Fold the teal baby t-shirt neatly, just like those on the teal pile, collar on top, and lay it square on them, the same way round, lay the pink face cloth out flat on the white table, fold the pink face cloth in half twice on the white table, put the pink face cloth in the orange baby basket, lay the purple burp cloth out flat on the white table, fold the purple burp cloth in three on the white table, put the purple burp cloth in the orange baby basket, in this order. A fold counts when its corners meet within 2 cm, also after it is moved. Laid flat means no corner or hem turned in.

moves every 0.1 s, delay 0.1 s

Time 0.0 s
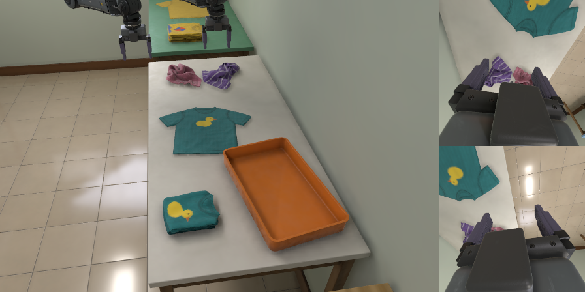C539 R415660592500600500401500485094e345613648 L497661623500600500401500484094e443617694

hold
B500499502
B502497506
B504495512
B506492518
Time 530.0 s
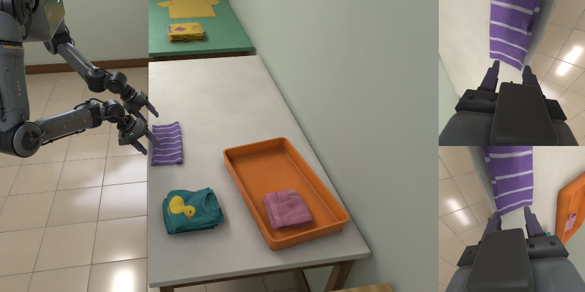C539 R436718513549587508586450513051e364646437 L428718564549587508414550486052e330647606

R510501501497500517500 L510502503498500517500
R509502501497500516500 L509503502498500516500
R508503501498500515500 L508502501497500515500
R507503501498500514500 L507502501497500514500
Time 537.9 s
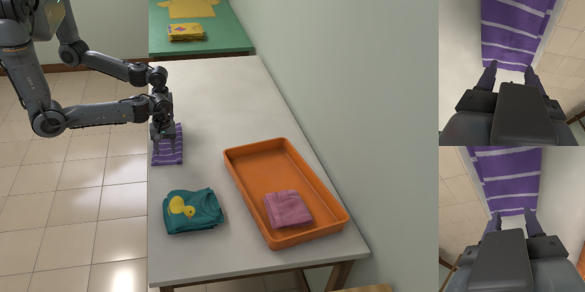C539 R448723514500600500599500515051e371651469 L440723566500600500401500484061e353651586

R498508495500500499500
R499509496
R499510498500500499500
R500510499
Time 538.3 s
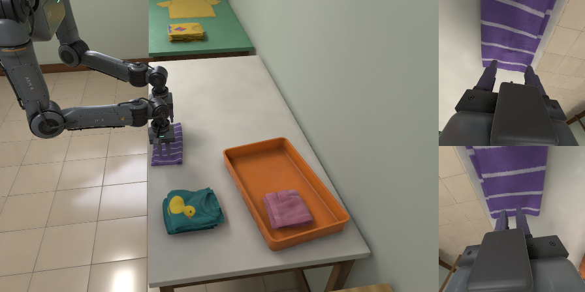C539 R447727512501600500599499515020e370651468 L440723566500600500401500484061e353651586

R500509499
R501508500
R501507501
R500506500
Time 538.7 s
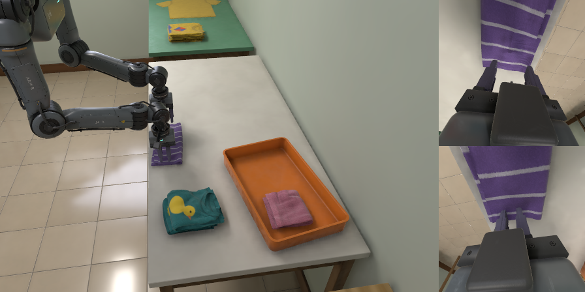C539 R447731512502600500599498515020e371651468 L440723566500600500401500484061e353651586

R500504500
R500503500
R500502500
hold
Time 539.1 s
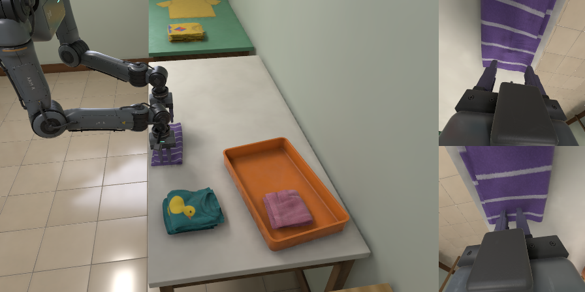C539 R447733512502600500599498515020e371651468 L440723566500600500401500484061e353651586

hold
R502501501500500500521
R505501501
R507500501
R506500501
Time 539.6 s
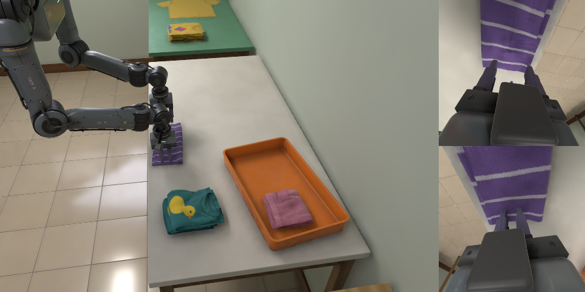C539 R448733512502600500599498515020e372651469 L440723566500600500401500484061e353651586

hold
hold
hold
R500501500
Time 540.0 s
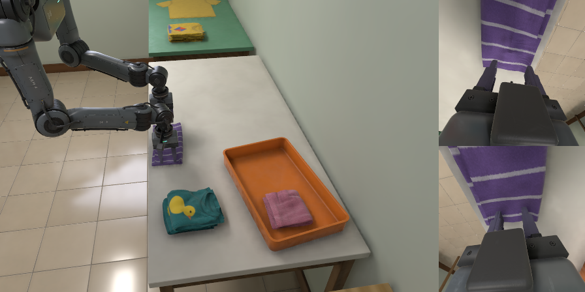C539 R450733512502600500599498515041e373651469 L440723566500600500401500484061e353651586

R500501500500500500511
R501501500
R503501500
R503500500
R502500500
hold
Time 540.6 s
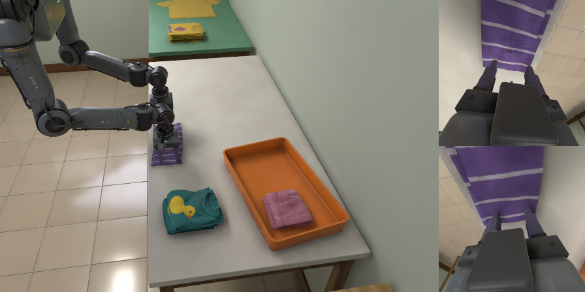C539 R451733512502600500599498515052e374651470 L440723566500600500401500484061e353651586

hold
hold
hold
R502501501500500499510
R503501501
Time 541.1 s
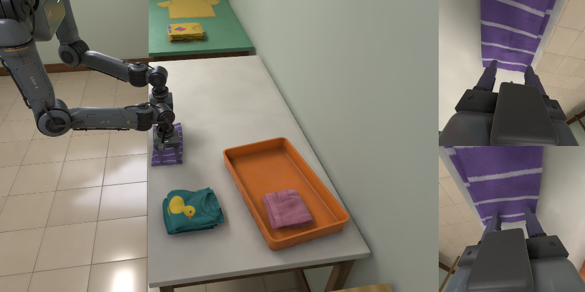C539 R451733512502600500599498515052e374651470 L440723566500600500401500484061e353651586

R503500500
R503501500
R502501500
hold
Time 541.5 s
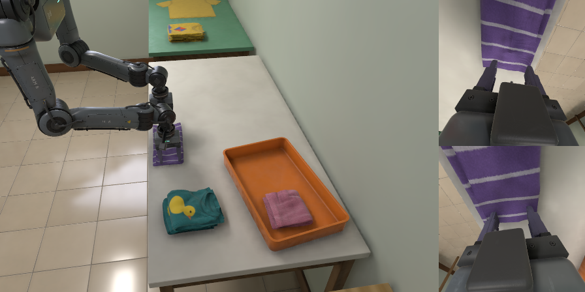C539 R452733512502600500599498515062e375651470 L440723566500600500401500484061e353651586

hold
R500499500
R500497500
R500495500
R500491500
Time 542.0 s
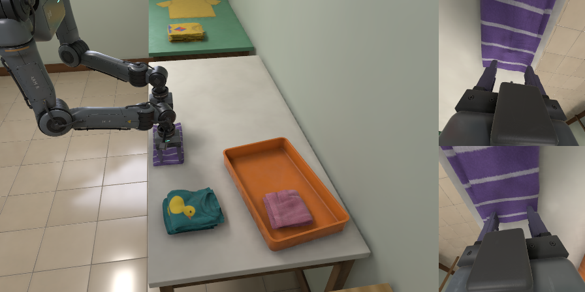C539 R452732512502600500599498515062e375651470 L440723566500600500401500484061e353651586

R499488500500500501500
R497487500
R496487502500500501500
R494488502
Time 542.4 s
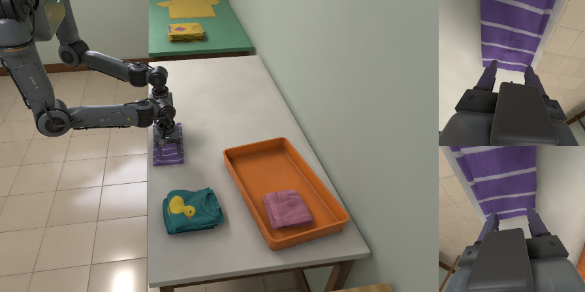C539 R452727513502600500599498515062e374651469 L440723566500600500401500484061e353651586

R494490502500500501500
R496493501
hold
hold
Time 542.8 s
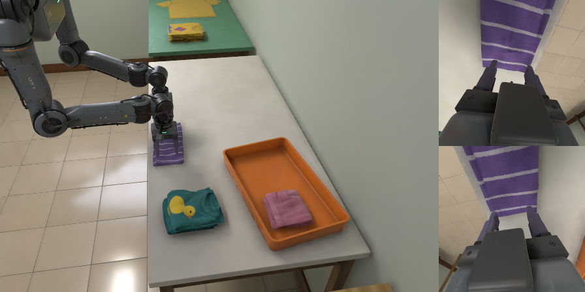C539 R450723513501600500599499515062e372651469 L440723566500600500401500484061e353651586

hold
R500501500500500500468 L501501500500500500469
R501503501 L502503500
R502505502 L504505501
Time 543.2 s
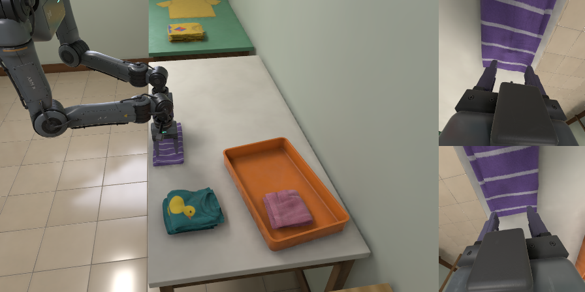C539 R450723513500600500599500515062e372651469 L440723566500600500401500484061e353651586

R503506502 L505507501
R503508502 L505508501
R502510502 L505509501
R501510502500500501500 L503510500
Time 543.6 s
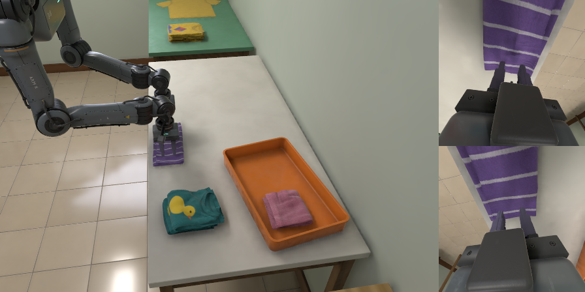C539 R451726514500600500599500515030e374651470 L442726566500600500401500485030e356651585

R501510501 L501510500
R501509500 L501509500
R500508500 L500509500
R500507500 L500507500
